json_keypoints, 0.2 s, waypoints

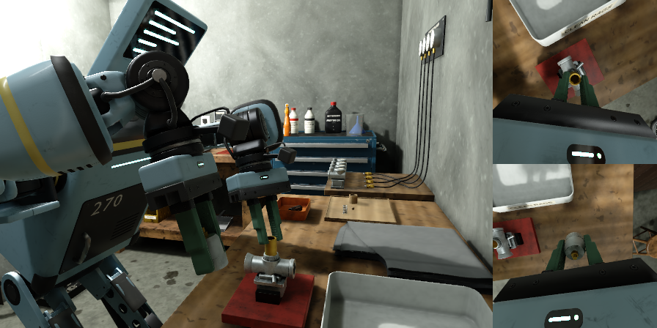R 566 -323 199, 32 -5 -94, 17 -98 12, 34. L 557 -93 133, 29 -22 -93, -58 -82 1, 21. Base. Camera 760 -640 376, -40 90 -18, 91 40 -3
{"right": {"points": [527.6, -316.1, 312.7, 561.7, -296.2, 196.2, 571.0, -349.1, 202.4]}, "left": {"points": [522.8, -66.9, 245.3, 545.6, -109.5, 133.6, 569.1, -76.1, 133.2]}, "base": [0.0, 0.0, 0.000]}

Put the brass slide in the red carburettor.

{"right": {"points": [527.5, -316.2, 312.8, 562.4, -300.8, 196.8, 570.1, -344.6, 202.0]}, "left": {"points": [522.9, -66.9, 239.8, 547.4, -107.0, 128.1, 567.4, -78.6, 127.7]}, "base": [0.0, 0.1, 0.000]}
